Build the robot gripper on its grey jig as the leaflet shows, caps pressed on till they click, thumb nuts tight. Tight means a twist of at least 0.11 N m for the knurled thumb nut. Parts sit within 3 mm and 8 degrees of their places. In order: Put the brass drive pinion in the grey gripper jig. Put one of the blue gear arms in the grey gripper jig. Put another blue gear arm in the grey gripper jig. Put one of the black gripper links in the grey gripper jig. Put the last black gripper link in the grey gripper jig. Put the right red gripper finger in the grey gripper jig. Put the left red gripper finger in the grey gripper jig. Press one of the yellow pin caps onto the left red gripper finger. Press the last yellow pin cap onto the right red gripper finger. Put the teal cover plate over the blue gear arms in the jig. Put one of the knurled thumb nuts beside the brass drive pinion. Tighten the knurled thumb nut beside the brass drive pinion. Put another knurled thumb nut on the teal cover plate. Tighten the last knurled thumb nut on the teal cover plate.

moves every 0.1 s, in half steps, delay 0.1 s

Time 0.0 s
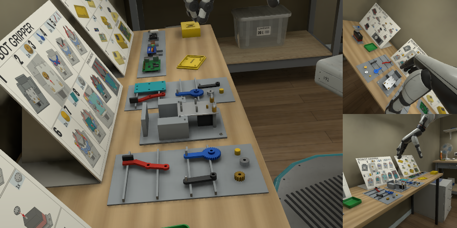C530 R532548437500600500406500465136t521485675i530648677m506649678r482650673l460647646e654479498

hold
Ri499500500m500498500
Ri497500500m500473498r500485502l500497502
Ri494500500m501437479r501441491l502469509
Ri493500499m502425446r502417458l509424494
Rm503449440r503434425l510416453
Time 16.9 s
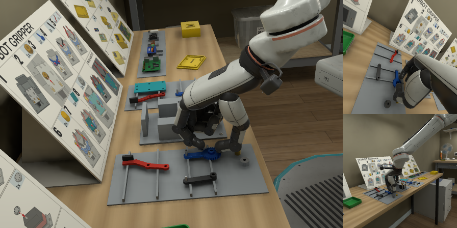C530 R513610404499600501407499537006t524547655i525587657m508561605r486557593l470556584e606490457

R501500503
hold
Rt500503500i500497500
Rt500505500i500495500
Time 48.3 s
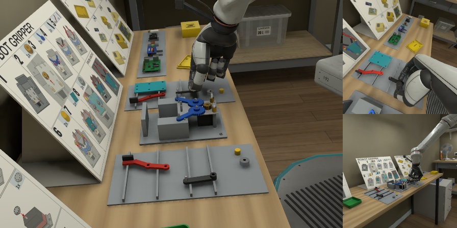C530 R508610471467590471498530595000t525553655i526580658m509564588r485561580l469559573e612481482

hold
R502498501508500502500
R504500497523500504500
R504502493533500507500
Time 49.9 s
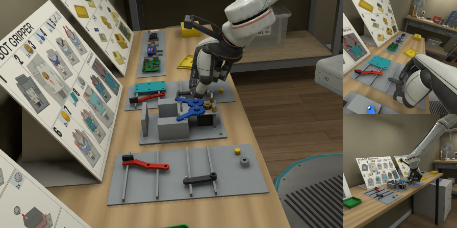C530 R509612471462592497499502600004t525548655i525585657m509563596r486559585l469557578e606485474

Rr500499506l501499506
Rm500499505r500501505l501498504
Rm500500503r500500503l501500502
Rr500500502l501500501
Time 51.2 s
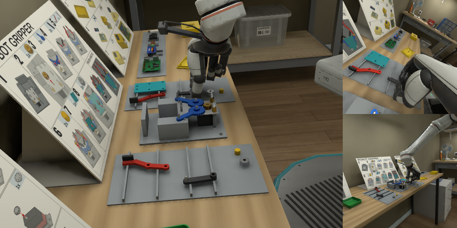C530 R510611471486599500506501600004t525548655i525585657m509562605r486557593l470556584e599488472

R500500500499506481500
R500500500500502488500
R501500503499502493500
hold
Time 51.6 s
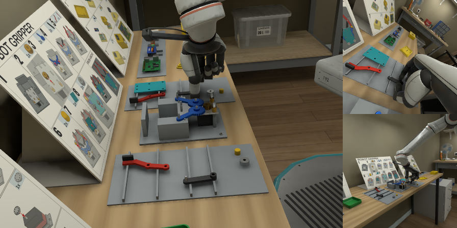C530 R510612471499600500510500600004t525548655i525585657m509562605r486557593l470556584e593492471

hold
hold
Rt500505500i501495500
hold
Rt499505500i500495500
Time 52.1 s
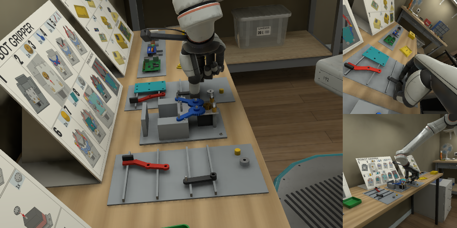C530 R510612471500600500510500599001t525550655i526583657m509562605r486557593l470556584e592493471

Rt499504500i500495500
Ri500495500
Rt501500498i501497498
Rt501503497i501495496m500500497r500501497l500500497
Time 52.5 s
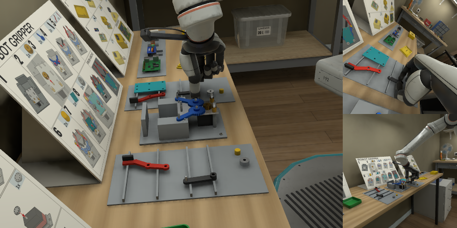C530 R510612471499600500510500599000t524553656i526580658m509562605r486557593l470556584e592493471

Rt501506496i501493495m500500495r500500496l501500496
Rr500500496
Rt501508496m500500495r500500496l501501496
Rm500500496r500500496
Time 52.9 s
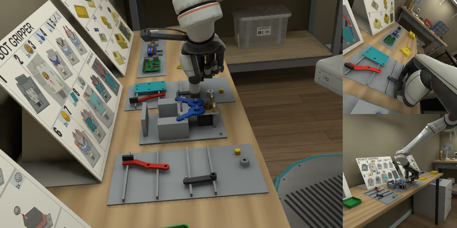C530 R510612471500600500510500599000t524552655i526579657m509562600r486557589l470556580e592493471

Rm500500496r500501496l500501497
Rm500500496r500501496l500501497
R503496499m500500496r500501496l500501497
R501490498498502499500m500500496r499501496l500501497
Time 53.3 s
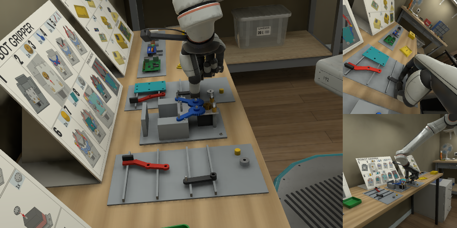C530 R510612471500600500510500599000t524552655i526579657m509562594r486558584l470558576e592493471

R499482493498506499500m500501496r499501497l500501497
R496476486500512500500
R491470475500518500500m500502498r500502499l500501499
R486464463497522501500
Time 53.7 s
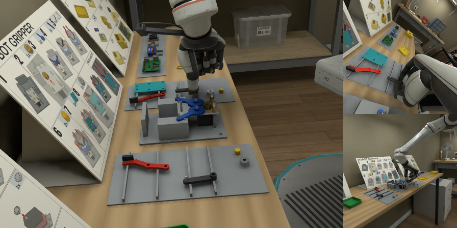C530 R509608468500600499517501599000t524552655i526579657m509563590r486559580l469559573e592493471

R483462452497526501500
R481460444497530501500r499502499
R480464437497534501500
R479468436497534501500
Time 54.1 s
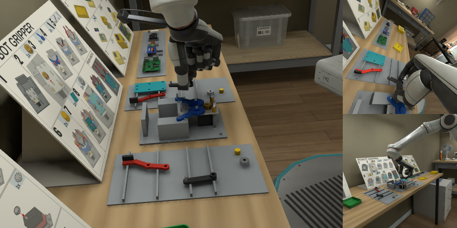C530 R505599457498600498538503593000t524552655i526579657m509564589r486561580l469559572e587498467

R477474435497532501500
R480484441497528501500
R483496452497522501500
R487508465497518501500
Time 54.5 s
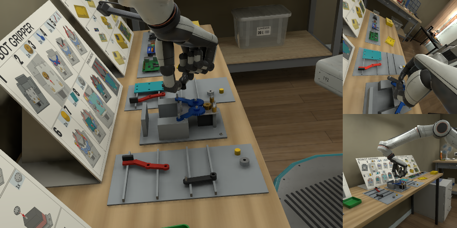C530 R501594443498600498558503581000t524552655i526579657m509564589r485561579l469559572e578508460

R491516479497514501500
R496516491497508501500
R500510500497504501500
hold
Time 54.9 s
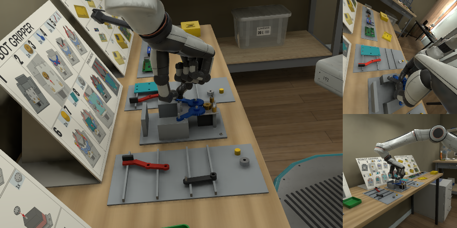C530 R499598439497600497565504576000t524552655i526579657m509564589r485561579l469559572e574515458

hold
hold
hold
R500500500501500503500
R501504498503502506500
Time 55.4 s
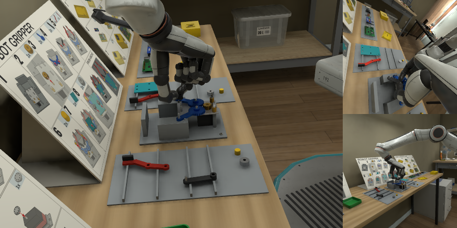C530 R499598439497600496565505576000t524552655i526579657m509564589r485561579l469559572e574515458

R503506499503502506500
hold
R501502503
R501504503
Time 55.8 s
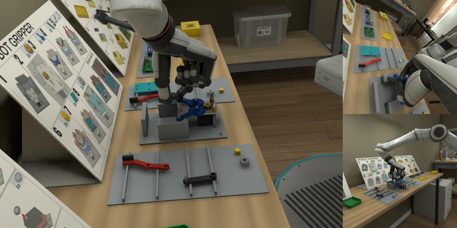C530 R499599439494600498566505575000t524552655i526579657m509564589r485561579l469559572e575514458

R502506501
R502506501
hold
R501502503
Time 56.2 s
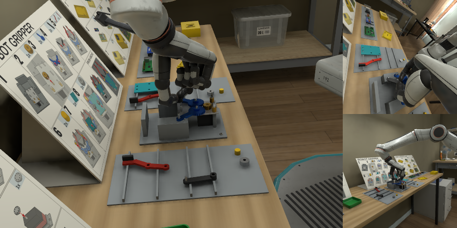C530 R499600439494600498566505575000t524553654i526580657m509564589r485561579l469559572e574514457

hold
hold
R502502501505502503500
R501506498511504504500
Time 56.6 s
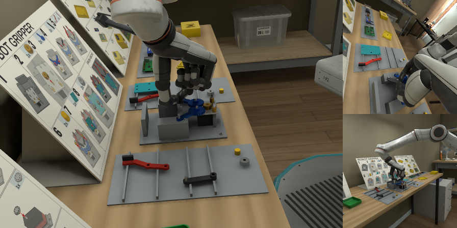C530 R499600439494600498566505575000t524552654i526580657m509564589r485561579l469559572e574514457

R501508498511504504500
R500506500508504502500t501505498i501494497
Rt500502500i500498499
Rt500499500i500501500
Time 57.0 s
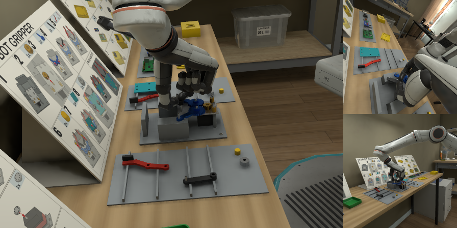C530 R499602439491599506568502573000t524553654i526580657m509564589r485561579l469559572e574516455

Rt500498500
R501498503500500500500t500497500i500502500
hold
hold
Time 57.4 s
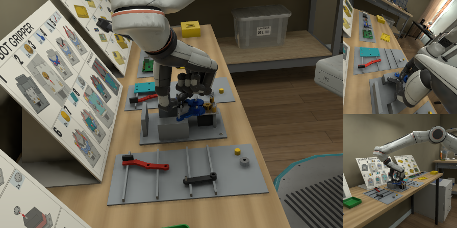C530 R499602439491599507568501573001t524551654i526582657m509564589r485561579l469559572e574517455

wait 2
Ri500501500
Rm500498506r501497504l500497503
Ri500501500m500497510r501498504l500498504
Rm500498510r501497509l501498508
R502496501t500499500i499502500m500500507l501499506
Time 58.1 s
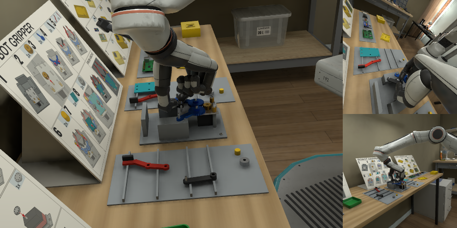C530 R499602439491599507568501573001t524550654i526583657m509561597r486559583l468557576e574517455

R504490497500498500500m500500503r499499505l501499503
R505482491500494500500i500501500m500500502r499500503l501500502
R509478475498488499500m500500503r500500503l501500502
R514478458497482496500r500500503l500500502
